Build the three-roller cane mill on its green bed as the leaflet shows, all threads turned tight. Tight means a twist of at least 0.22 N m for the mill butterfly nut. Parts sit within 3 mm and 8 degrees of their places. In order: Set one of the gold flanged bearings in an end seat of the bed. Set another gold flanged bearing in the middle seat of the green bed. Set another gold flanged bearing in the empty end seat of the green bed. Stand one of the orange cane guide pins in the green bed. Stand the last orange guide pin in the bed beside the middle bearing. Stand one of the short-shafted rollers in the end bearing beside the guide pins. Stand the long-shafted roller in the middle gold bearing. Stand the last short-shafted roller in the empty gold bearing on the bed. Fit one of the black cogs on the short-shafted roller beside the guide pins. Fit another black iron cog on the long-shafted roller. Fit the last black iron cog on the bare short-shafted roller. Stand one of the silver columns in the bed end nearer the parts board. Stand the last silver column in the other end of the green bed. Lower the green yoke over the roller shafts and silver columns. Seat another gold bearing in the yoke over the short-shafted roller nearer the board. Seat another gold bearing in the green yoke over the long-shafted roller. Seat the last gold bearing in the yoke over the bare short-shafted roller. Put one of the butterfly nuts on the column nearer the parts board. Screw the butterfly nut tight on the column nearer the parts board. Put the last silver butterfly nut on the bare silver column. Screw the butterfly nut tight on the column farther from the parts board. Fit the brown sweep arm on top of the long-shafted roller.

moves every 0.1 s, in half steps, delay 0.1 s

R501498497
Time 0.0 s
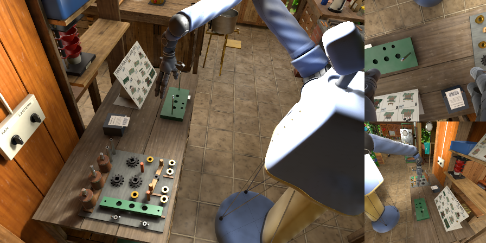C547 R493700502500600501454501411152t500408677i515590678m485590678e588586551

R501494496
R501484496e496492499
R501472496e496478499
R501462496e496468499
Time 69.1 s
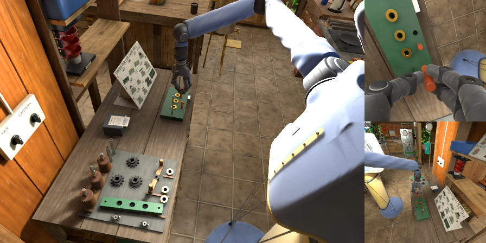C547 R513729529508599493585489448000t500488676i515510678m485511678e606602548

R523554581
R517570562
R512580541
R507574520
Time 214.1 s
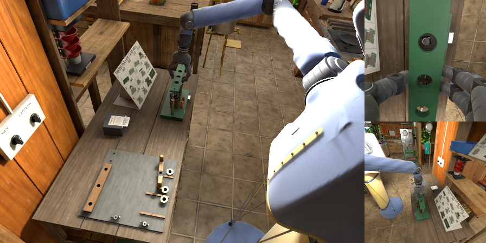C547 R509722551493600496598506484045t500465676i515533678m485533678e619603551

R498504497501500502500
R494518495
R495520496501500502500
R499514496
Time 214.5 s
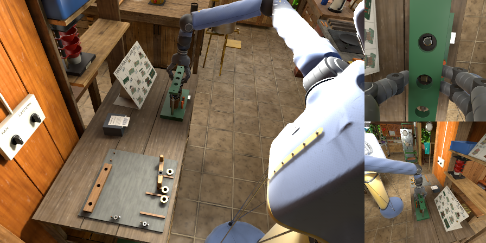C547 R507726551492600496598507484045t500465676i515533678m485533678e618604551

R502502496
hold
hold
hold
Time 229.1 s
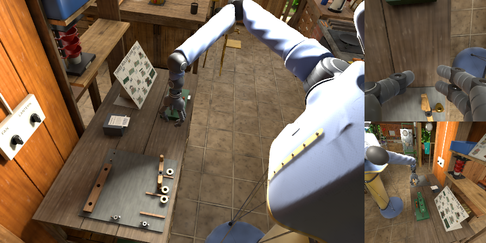C547 R500737463497600499595503470039t500469677i515530678m485530678e571608536

R496514395499504498500e426516457
R495516393499504498500e422516452
R497514392500504497500e423522449
R495514393500504497500e422524445
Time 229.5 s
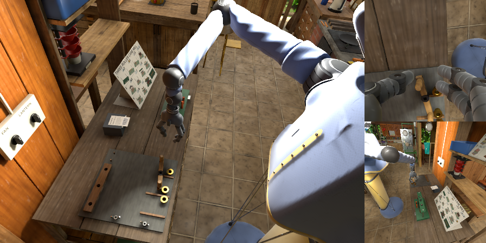C547 R499740443498600499595501468040t500468677i515530678m485530678e557609528

R495516393e426524440
R495514393499504498500e426520437
R500518392e429528430
R493510393499504498500e430522429
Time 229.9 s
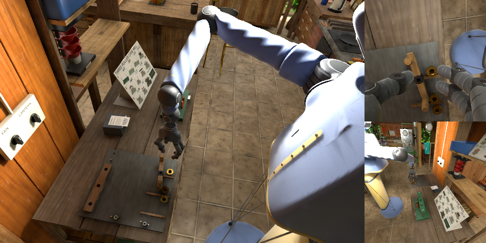C547 R498744420500600499594500465040t500468677i515530678m485530678e539614513

R496520395500504497500e431530424
R494514394500504500500e437524422
R498522394499504498500e441534417
R495518396500504500500
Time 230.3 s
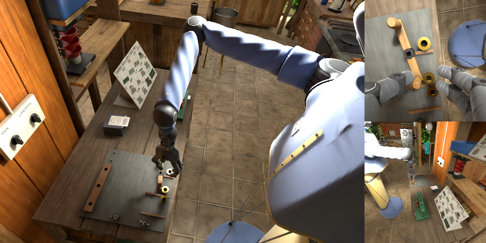C547 R497749397501600499592499462040t500468677i515530678m485530678e523619495

R497532402500504500500
R498542414499504498500
R497546441
R500546468500502500500
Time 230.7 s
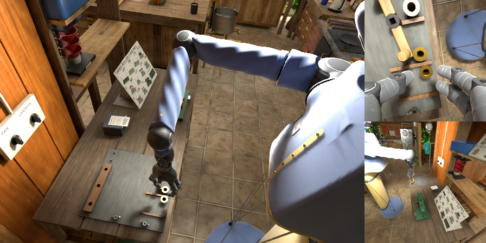C547 R495756378503600499591497459040t500468677i515530678m485530678e512627477

R502538486
R502526496e499516496
R502512499
hold
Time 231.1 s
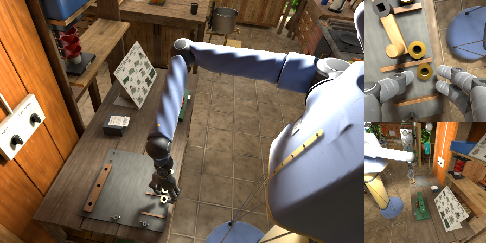C547 R495764375503600499591497459040t500468677i515530678m485530678e510634472

hold
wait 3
R502500499
R502502499
hold
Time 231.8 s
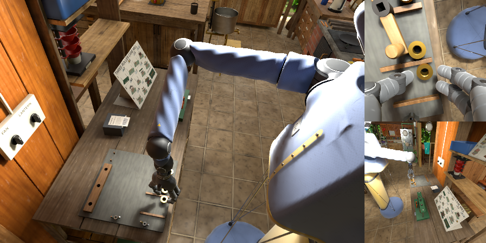C547 R495764375502600499591497459040t500468677i515530678m485530678e511634472

hold
hold
R500514497
R499530496
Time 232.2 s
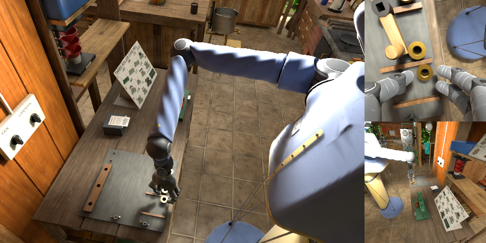C547 R495765376502600499591497459040t500468677i515530678m485530678e511634472

R501532494
R499524496
R500512497
hold
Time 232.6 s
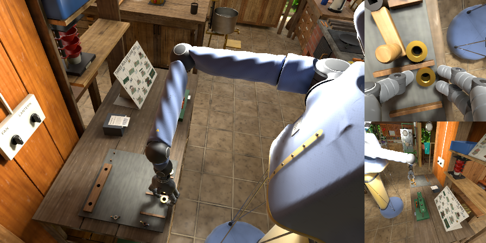C547 R495771375503600499591497459039t500469676i515530678m485530678e511639471

hold
Rt500504500i500496500m500495500
R503500498500500500500t500505500
Rt500505500i500495500m500494500
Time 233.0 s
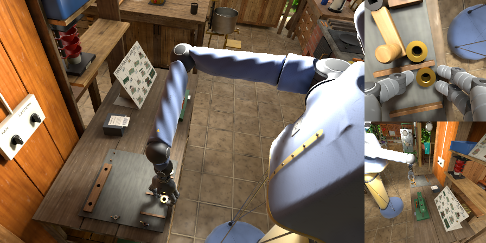C547 R495771375502600499591498459036t500470677i515529678m485528678e511639471

Rt500505500i500495500m500494500
Rt500505500i500496500m500494500
Rt500502500i500495500m500499500
Rt500500499i500495500
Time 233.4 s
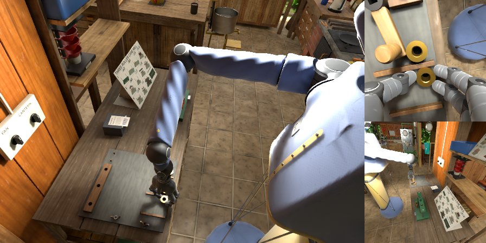C547 R495771375502600499591498459028t500473677i515523678m485524679e511639471

Rt500505498i500498499m500495498
Rt500513496i500493497m500489496
Rt500521493i500488496m500484495
Rt500523492i500485495m500482494
Rt500521492
hold
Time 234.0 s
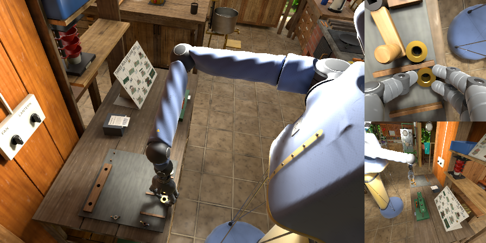C547 R495772375502600499591498459024t500476676i515521677m485522678e511639471

hold
R500484497
R502466499
R503446510
R503428525
